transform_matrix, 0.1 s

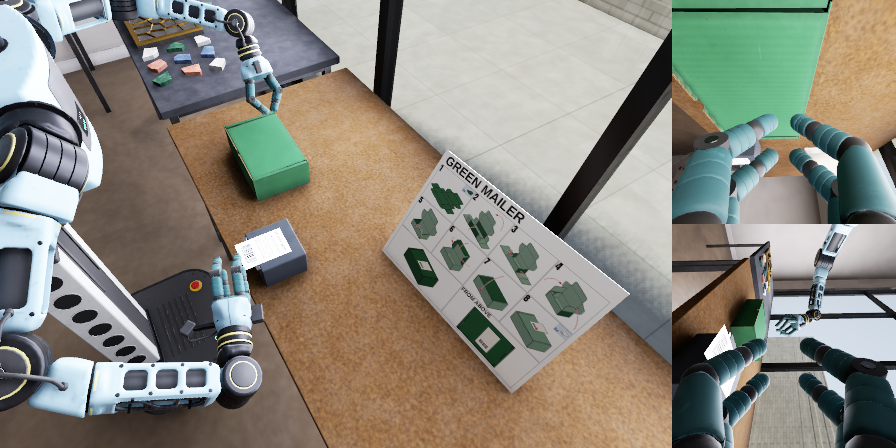R 256 -363 960, 31 95 0, 1 -1 100, 28, tips 18 -22 131, 19 22 131, -19 22 131, -19 -22 131. L 541 90 942, 0 -57 -82, 100 -6 4, 10, tips 18 13 131, 19 -13 131, -19 -13 131, -19 13 131. Base. Camera 231 -823 1629, 30 53 -79, 86 -50 -1
right matrix: -0.951 0.006 0.309 0.256 0.309 -0.007 0.951 -0.363 0.008 1.000 0.004 0.960; gripper: 0.028; thumb: 0.018 -0.022 0.131; index: 0.019 0.022 0.131; middle: -0.019 0.022 0.131; ring: -0.019 -0.022 0.131
left matrix: 0.068 0.998 -0.001 0.541 0.822 -0.057 -0.566 0.090 -0.565 0.038 -0.824 0.942; gripper: 0.010; thumb: 0.018 0.013 0.131; index: 0.019 -0.013 0.131; middle: -0.019 -0.013 0.131; ring: -0.019 0.013 0.131
base: 0.000 0.000 0.000

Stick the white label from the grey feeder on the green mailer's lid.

right matrix: -0.951 0.005 0.309 0.254 0.309 0.002 0.951 -0.354 0.004 1.000 -0.004 0.964
left matrix: 0.068 0.998 0.000 0.540 0.818 -0.056 -0.573 0.099 -0.572 0.039 -0.820 0.942; index: 0.019 -0.013 0.132
base: 0.000 0.001 0.000
